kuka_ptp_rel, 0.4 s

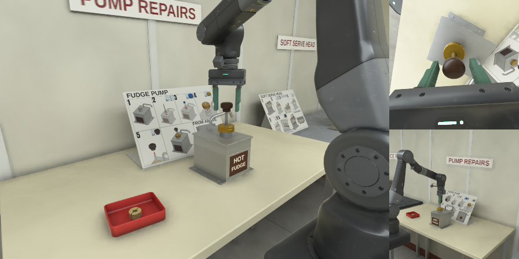R joints 3 25 86 0 68 51, 512 -88 229, 0 0 -100, 81 59 0, 58. Torso joints 501. Base. Camera -54 421 373, 80 -54 -28, -56 -83 -1

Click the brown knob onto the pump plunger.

PTP_REL {A1 -0.29, A2 -5.35, A3 -2.74, A4 0.01, A5 8.10, A6 0.27}
GRIP(98.3)
